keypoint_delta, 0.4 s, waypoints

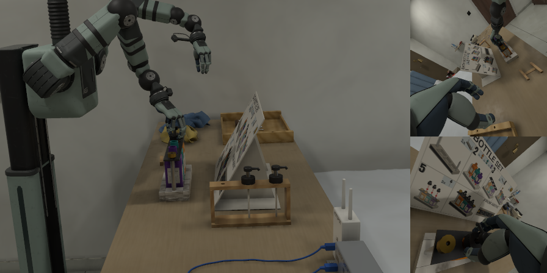R -117 447 1719, 0 100 1, 72 0 -69, 30, tips 13 17 105, 21 59 105, 5 60 105, -8 36 46. L -28 293 2122, 0 100 -1, -40 1 91, 41, tips 13 -12 104, 19 -66 106, 5 -66 106, -8 -34 56. Base. Camera 603, -1 26 97, 100 5 0

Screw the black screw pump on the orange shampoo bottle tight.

R500501499491499508506500494t499494500i500508500m500507500r500500501 L500500500498500504502500496t500500500i500500500m500500500r500500500
